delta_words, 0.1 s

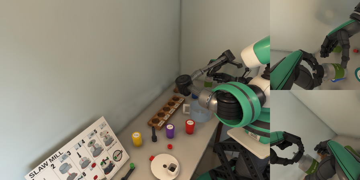R 528 645 1049, -99 0 -16, -16 -6 99, 79, tips 15 -1 125, 21 94 125, 4 93 125, -12 94 122, -28 100 105. L 483 590 1043, -45 87 18, -37 1 -93, 34, tips 15 -21 124, 24 -70 125, 6 -70 125, -10 -43 55, -22 -42 51. Base. Camera 1692, -8 53 84, 99 14 0

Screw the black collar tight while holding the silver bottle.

R left 27 down 2 near 5 tipnear 1 close 8t500503500i500496500m500495500r500495500l500499500 L up 1 close 15t502468490i498516496m500514495r500500500l501500501
